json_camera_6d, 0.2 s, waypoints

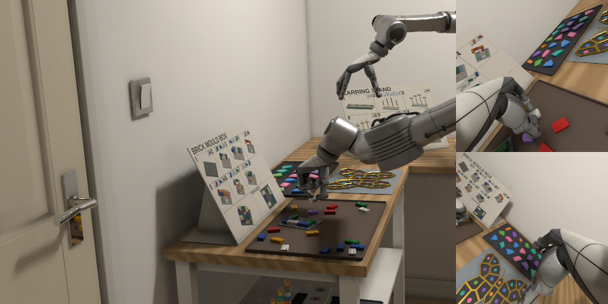R 442 -191 2016, 7 98 19, -97 2 24, 104, tips 9 -10 133, 25 112 135, 7 113 135, -11 113 131. L 253 135 1755, 6 98 20, 69 10 -72, 1, tips 18 -38 122, 19 -64 123, 7 -47 72, -11 -44 64. Camera 528, -6 -98 -19
{"right": {"position": [0.442, -0.191, 2.016], "rotation": [-0.233, 0.203, -0.951, -0.970, 0.019, 0.242], "gripper": 0.104, "thumb": [0.009, -0.010, 0.133], "index": [0.025, 0.112, 0.135], "middle": [0.007, 0.113, 0.135], "ring": [-0.011, 0.113, 0.131]}, "left": {"position": [0.253, 0.135, 1.755], "rotation": [0.722, -0.181, 0.668, 0.689, 0.103, -0.717], "gripper": 0.001, "thumb": [0.018, -0.038, 0.122], "index": [0.019, -0.064, 0.123], "middle": [0.007, -0.047, 0.072], "ring": [-0.011, -0.044, 0.064]}}

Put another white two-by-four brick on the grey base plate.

{"right": {"position": [0.441, -0.191, 2.015], "rotation": [-0.234, 0.203, -0.951, -0.970, 0.020, 0.243], "gripper": 0.104, "thumb": [0.009, -0.010, 0.133], "index": [0.025, 0.112, 0.135], "middle": [0.007, 0.113, 0.135], "ring": [-0.011, 0.113, 0.131]}, "left": {"position": [0.245, 0.121, 1.737], "rotation": [0.870, -0.168, 0.463, 0.487, 0.146, -0.861], "gripper": 0.000, "thumb": [0.018, -0.042, 0.121], "index": [0.019, -0.061, 0.122], "middle": [0.007, -0.047, 0.072], "ring": [-0.011, -0.044, 0.064]}}
